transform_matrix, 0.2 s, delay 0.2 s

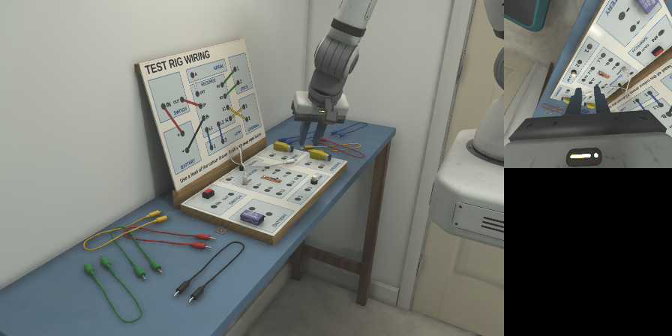R 461 61 988, 32 -25 -91, 78 62 10, 22. Base. Camera 91 908 1346, 48 -77 -43, -85 -53 0
matrix: -0.545 0.776 0.317 0.461 0.740 0.623 -0.252 0.061 -0.393 0.098 -0.914 0.988; gripper: 0.022
base: 0.000 0.000 0.000

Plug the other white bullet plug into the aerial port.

matrix: -0.636 0.705 0.313 0.444 0.638 0.709 -0.300 0.054 -0.434 0.009 -0.901 0.981
